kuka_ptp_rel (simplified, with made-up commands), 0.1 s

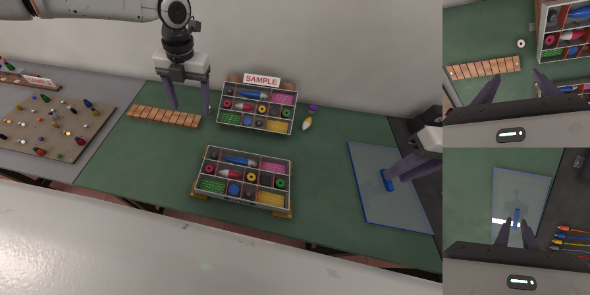R joints 102 71 -113 101 -88 78 -152, 432 -399 50, -1 0 -100, 3 -100 0, 28. L joints 107 34 -116 88 105 -75 48, 515 198 92, 0 0 -100, 0 -100 0, 90. Torso joints 328. Base. Camera 139 15 484, 54 12 -84, 22 -98 0

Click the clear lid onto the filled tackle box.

R: PTP_REL {A1 -0.28, A2 -0.15, A3 -0.05, A4 -0.18, A5 -0.08, A6 -0.30, A7 -0.02}
